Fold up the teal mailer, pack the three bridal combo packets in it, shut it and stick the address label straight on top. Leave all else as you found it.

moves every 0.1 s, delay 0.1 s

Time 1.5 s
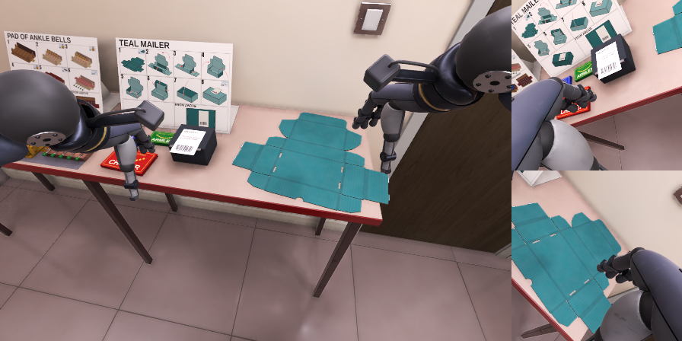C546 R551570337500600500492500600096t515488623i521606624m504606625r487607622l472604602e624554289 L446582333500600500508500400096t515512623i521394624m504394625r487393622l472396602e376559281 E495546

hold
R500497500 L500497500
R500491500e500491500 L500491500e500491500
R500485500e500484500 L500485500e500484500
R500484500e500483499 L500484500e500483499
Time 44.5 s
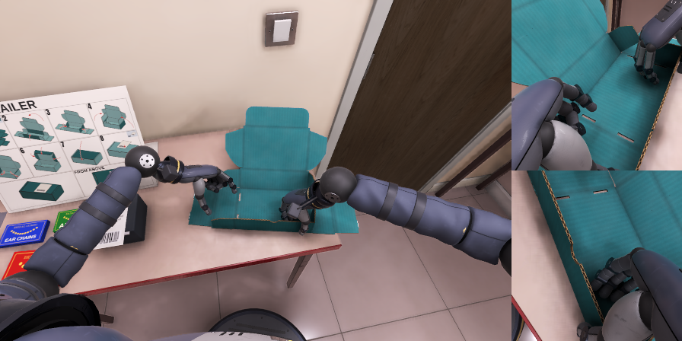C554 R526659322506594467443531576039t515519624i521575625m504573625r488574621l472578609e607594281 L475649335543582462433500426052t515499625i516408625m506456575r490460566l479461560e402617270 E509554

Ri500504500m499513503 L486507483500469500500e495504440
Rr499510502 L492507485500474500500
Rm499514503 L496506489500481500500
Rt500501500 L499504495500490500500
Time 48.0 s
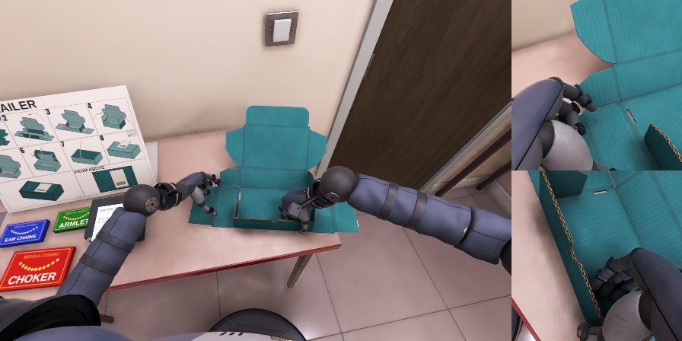C554 R526658323507594468443530576042t514519624i521575625m504576625r487578622l472578609e607594281 L469656343557582495491500400053t517500624i516408625m506456575r490460566l479461560e410625246 E509554

Rr500502500 L486508527500510500500
Rt500501500m500515503 L498508521500509500500
L508506516500510500500
L518504509500515500500
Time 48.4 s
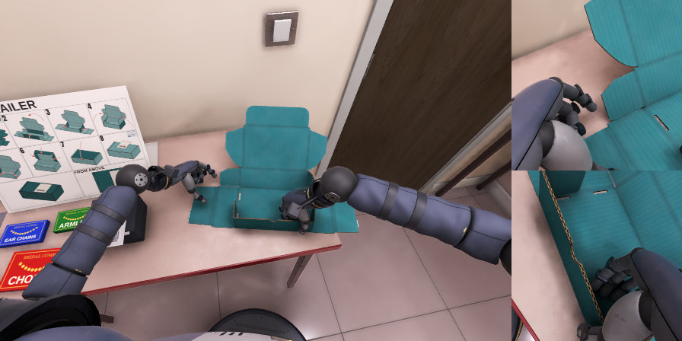C554 R526659322506594467443530576041t515519624i521575625m504575625r488577622l472578609e607594281 L465659353556582486477500403052t515499624i516408625m506456575r490460566l479461560e404621260 E509554

Rr499502501 L522501501500516500500
L518496487500506500500
Rr499502501 L514492477500496500500i499500500
Rt500501500 L518491478500493500500
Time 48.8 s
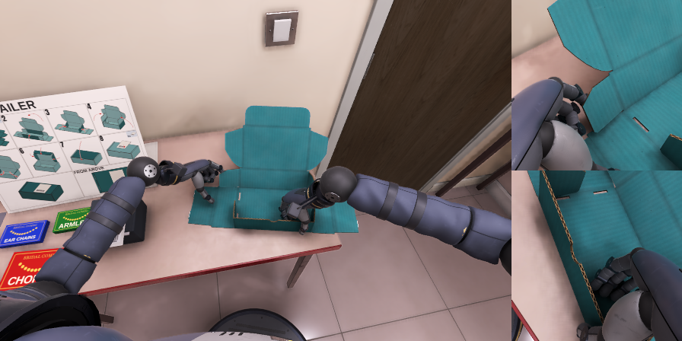C554 R526659322506594467443530576041t515519624i521575625m504575625r488576622l472578609e607594280 L472658349554582479463500407052t515499624i515407625m506456575r490460566l479461560e406621266 E509554

Rt500501500r500502500 L526492486500495500500
Rt499500500r500501500 L531497495
Rt499500500 L532501500i502501501
Rt500501500m500516504 L532504503
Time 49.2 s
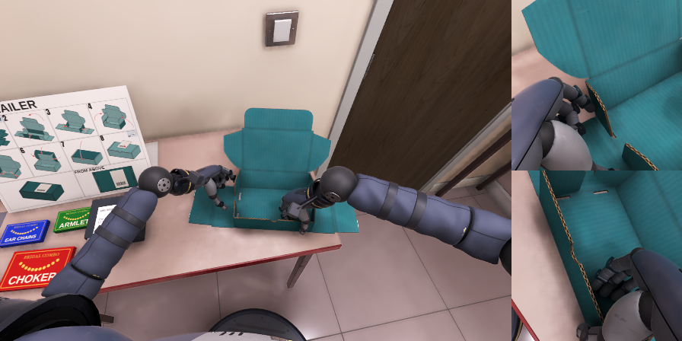C554 R526659322506594467443530576042t515518624i521575625m504575625r487577622l472578609e607594281 L482655345555582483470501405052t515499624i513408625m506456575r490460566l479461560e409624260 E509554

Rt500501500 L528506504i503499501
L515504504
L502500501i501498500
Rr500500501 L491491495
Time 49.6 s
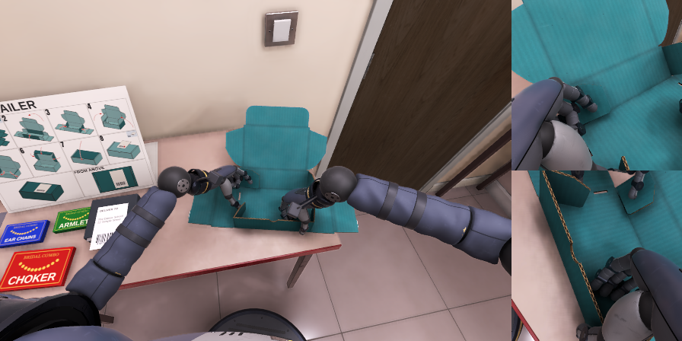C554 R526659322506594467443530576042t515518624i521575625m504575625r488577622l472578609e606594281 L491656345555582482469500405051t515499624i516409626m506456575r490460566l479461560e416626263 E509554

L487482492i500498499
L488472494
L492472498i499499499
L496483501i499500500
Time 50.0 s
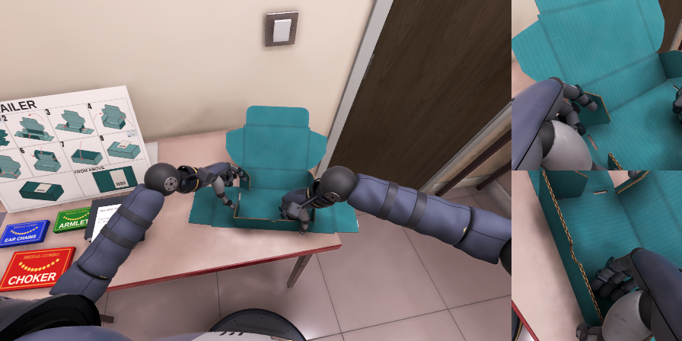C554 R526659323506594467443530576042t515518624i521575625m504575625r488577622l472578609e607594281 L486647342555582483469501405052t515499624i516407625m506456575r490460566l479461560e412625261 E509554

Rr499500500 L499495502
hold
Rm499517503
Rr500500499 L501501501t500497500i500503500
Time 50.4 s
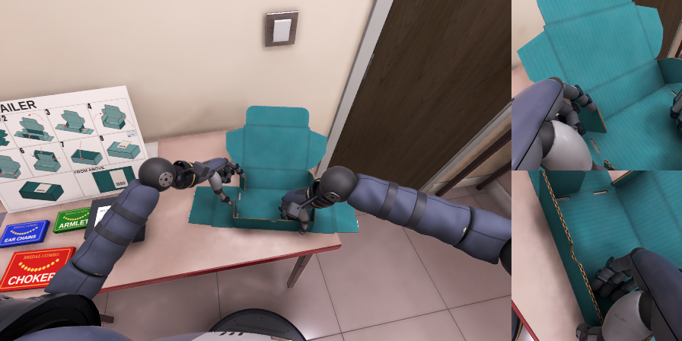C554 R526659323506594467443530576042t515518624i521575625m504575625r487576622l472578609e607594281 L486644342555582483469500405052t515499624i515407625m506456575r490460566l479461560e410624262 E509554

L500492502499499499500t500490500i500510500
L500481503499498497500t500492501i500508501m500500499r500500499l500500499e503501502
L500482506498494491500t500478499i501521499m500500497r500500497l500500498
L501493510496489484500t500501500i500501500m501500500r499500500l500499500
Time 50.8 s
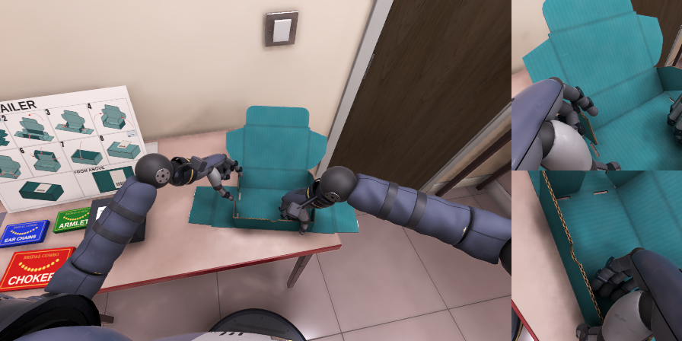C554 R526659322506594467443530576042t515518624i521575625m504575625r487576621l472578609e607594281 L486639343558580483471501404039t515490625i515416626m506456574r490460566l479461559e411624262 E509554

Rt499501500m500518503 L501505512495486479500t500494499i500505499m500500501r500500501
L501510512495485478500t500506500i500493500l500500501
L501513511495485478500t500503500i500496500
L502514511496485479500
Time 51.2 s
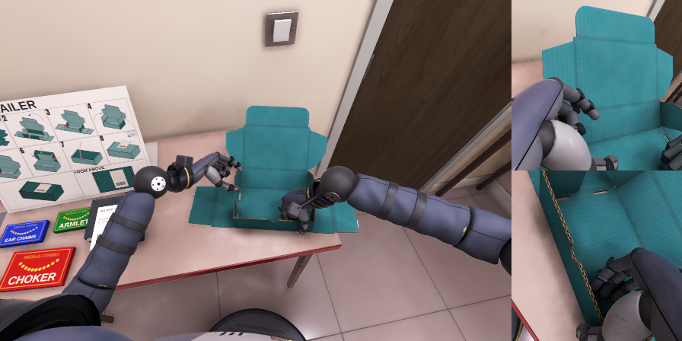C554 R526659322506594467443530576042t515518624i521575625m504575625r487576621l472578609e607594281 L487639347579561491488500401030t515484624i515422625m506456574r490460566l479460560e416627255 E509554

L501516510496487483500
L501516507497491488500
L501511504499495494500
L500505502
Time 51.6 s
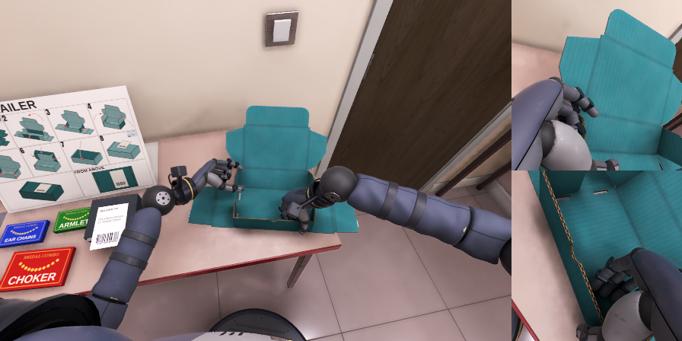C554 R526659322506594467443530576042t515518624i521575625m504575625r487576621l472578609e607594281 L488645351592538504507495400037t515488625i515417626m506456574r490460566l479461560e424630248 E509554

L500502502500500500500
hold
hold
Rm499518504
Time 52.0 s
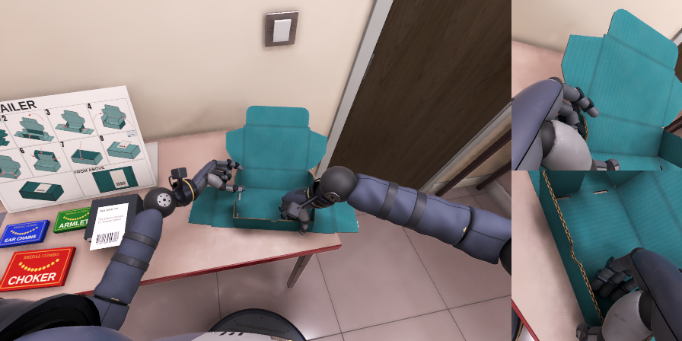C554 R526659322506594467443530576042t515518624i521575625m504575625r487576621l472578609e607594281 L488645351593538505507495400037t515488625i515417626m506456574r490460566l479461560e425630248 E509554

hold
L500500501
Rt499502500
hold
L501501501
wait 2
L500507505
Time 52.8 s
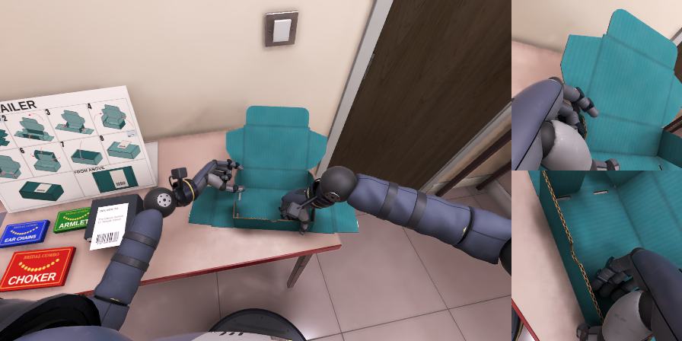C554 R526659322506594467443530576042t515519625i521575625m504575625r487576621l472578609e607594281 L488645351593538505507495400037t515488625i515417626m506456574r490460566l479461560e425630248 E509554

L501512507499501500500
Rt500501499 L502508500497501500500
L501501490496500500500
Rm500519504 L501498485495500500500
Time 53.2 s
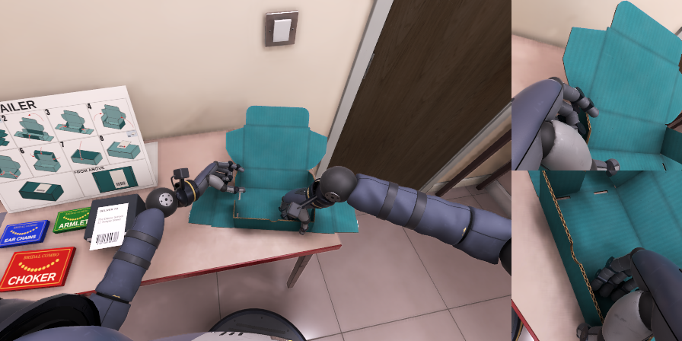C554 R526659322506594467443530576041t515519624i521575625m504575625r487576621l472578609e607594281 L489648351593538503506493400037t515488625i515417626m506456574r490460566l479461560e425630249 E509554

L502498484494500499500
L502500485494500499500
L502502486494500500500i499502500
Rt499500501 L502504486495500500500
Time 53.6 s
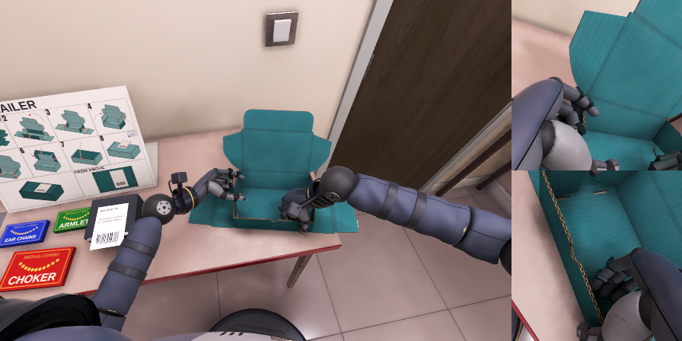C554 R526659323506594467443530576041t515519624i521575625m504575625r487576621l472578609e607594281 L489647344593537501507485401037t515489625i516417626m506456574r490460566l479461560e424630243 E509554

L503506487496500500500
L504509491504501500500
L505511496512501500500
L507513499513500501500i499500499
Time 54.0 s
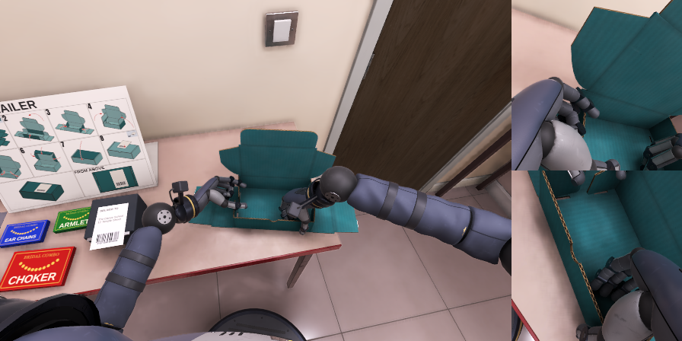C554 R526659323506594467443530576042t515518625i521575625m504575625r487576621l472578609e607594281 L490649339593537501506487401036t515489625i516419626m506456574r490460566l479461560e424629239 E509554

L510514500510500501500
L511515501507500501500i498497500
Rt500501500 L510515501504500501500i497497500
Rm499519503 L506511501
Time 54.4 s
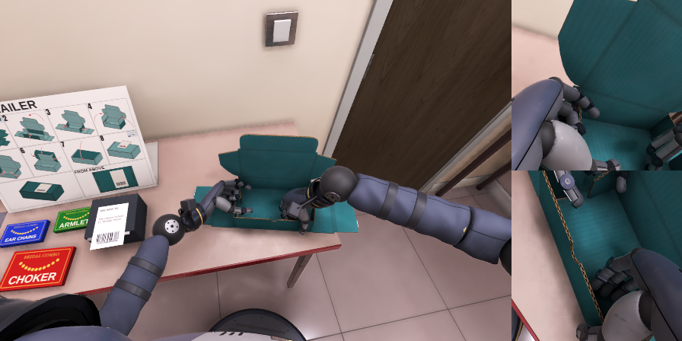C554 R526659323506594467443530576042t515518625i521575625m504576625r487576621l472578609e607594281 L494652339592538507506503400037t517489625i516418625m506456574r490460566l479461560e425629237 E509554

L502509501
Lt497500499
Lt496500499
Li497501499
Re495515492 Lt495500500
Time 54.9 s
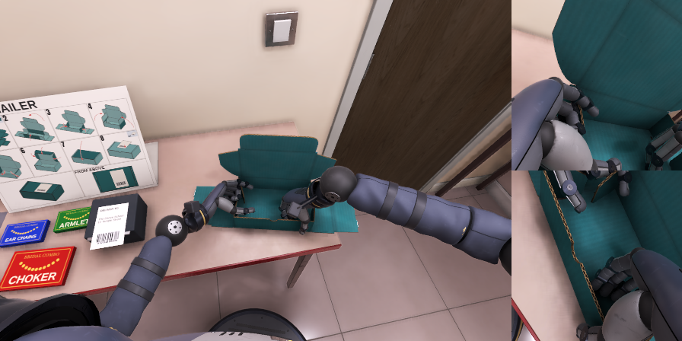C554 R526659323506594467443530576042t515519625i521575625m504576625r487576621l472578609e607594281 L495653339592538507506504400037t518488624i516417625m506456574r490460566l479461560e426630237 E509554

Rt500499500m500518503e491527483 Lt495500500
Re487532479 Li496500500
Re484531478 Lt494500500
Re482531478
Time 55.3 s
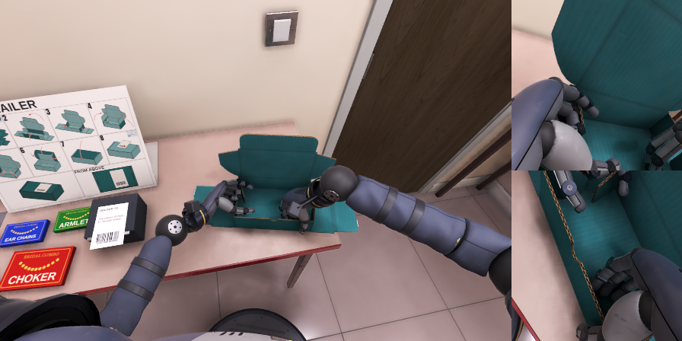C554 R526659323506594467443530576042t515518625i521575625m504576625r487576621l472578609e604602276 L495652339592539507506504400036t517488624i516417625m506456574r490460566l479461560e426630237 E509554

Re479530478 Li496501500
Re476529478
Re474527479 Lm500501500
Re471526479 Lt497499500i498502500
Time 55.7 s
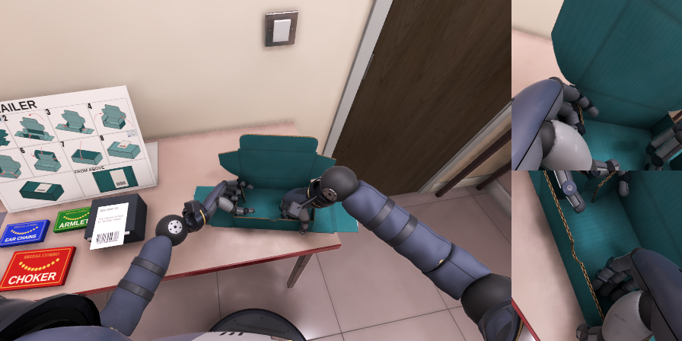C554 R526659323506594467443530576043t515518625i521575625m504576625r487576621l472578609e596614267 L495652339592539507506504400037t515489625i515417626m506456574r490460566l479461560e426630237 E509554

Re468524480 Lt499493499i500507499m500500499r500500499l500500499
Rm499517503e468521481 Lt500487499i501513499m500500497r500500497l501500497
Lt500485498i501515498
Re491506495 Lt498494499i499507499m500500497r500500497l501499497
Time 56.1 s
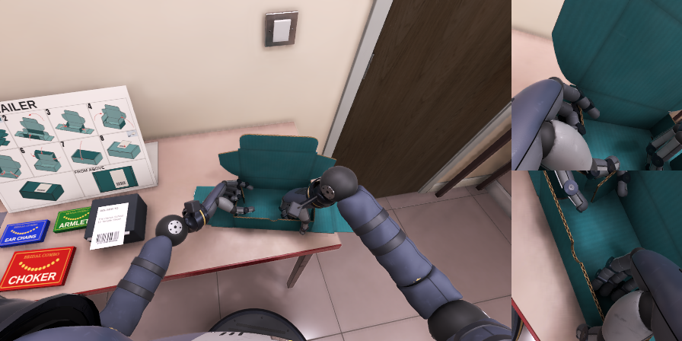C554 R526659323506594467443530576043t515518625i521575625m504576625r487576621l472578609e584623259 L495653339592539508507504400029t517484624i517422625m506457573r490460565l479461558e426630237 E509554

Rm500517503 Lt497502500i498499500m500500497r500500497l501500497
Lt497506501i498495501m500500497r500500497l500500498
Lt497506501i498495501m500500497l500500498
R501508499 Lm500500497r500499499l500499499
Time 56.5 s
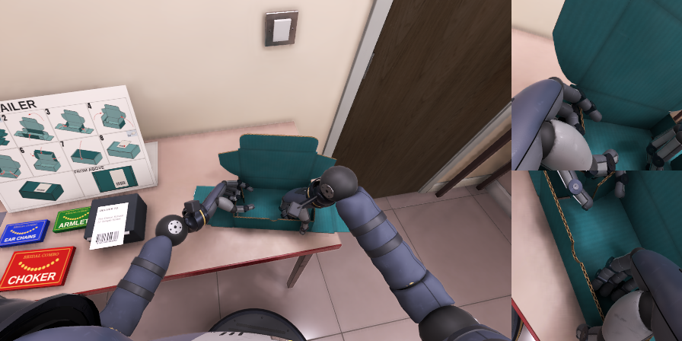C554 R526658323506594467443530576043t515518625i521575625m504576625r487576621l472578609e582624258 L495652339592539507507504400024t518480624i517425625m506456570r490460561l479461555e426630237 E509554

R501502498 Lt497504500i498497500m500500499l500499500
R501492498497501499500 Lm500500501r499499501l500500502
R500471499m500514503 Lt497503500i498497500m500500502r499500502
R502449502498501501500m500506501 Lm500500503r500500502l500501502
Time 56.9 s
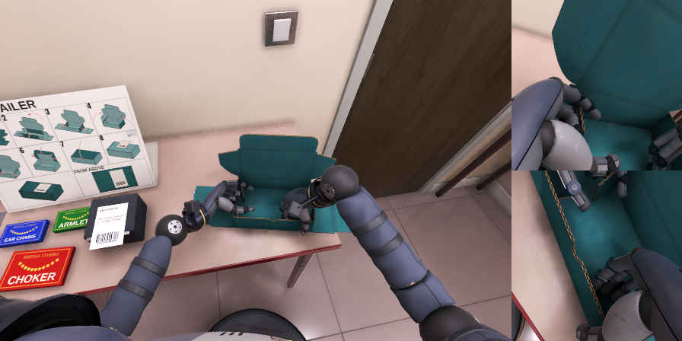C554 R526657322507594466443532576047t515518625i521575625m504585628r487576621l472578609e582624258 L495652339592539507506504400030t518484625i517422626m506456568r490459560l479460555e426630237 E509554

R522451506498506506500m500489498 Lt498502500r500500502l500501502
R547470509497513513500m500485497 Lm500500503r500500502
R566488510496517518500m500487497 Li498497500
R572497511496519520500t500501500e526497468 Lt497502500l501500501
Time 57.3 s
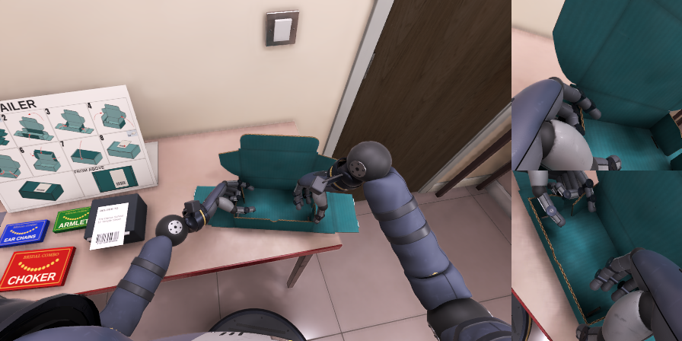C554 R536639323495593464448528580046t515518625i521575625m504581627r487576621l472578609e588621260 L496652339592538507506504400032t518486625i517421626m506457570r490460563l478461557e426630236 E509554

R570507512499518520500e518499466 Lr500500501
R565517511505517519500e511502464 Li498499499
R559530510512516517500e502506461 Lm500499501
R553542508518514515500e490510463
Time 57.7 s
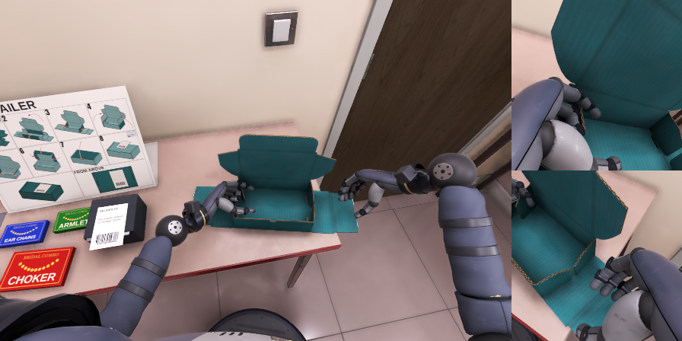C554 R563641328459586470464515592042t515518625i521575625m504576625r487576621l472578609e596621246 L495653338592539507506504400033t518487625i517420626m507457571r490460564l479461558e426630236 E509554

R542542506518512511500
R530534505514509507500
R515519504508505504500
R505508502503502501500 Lm500500501
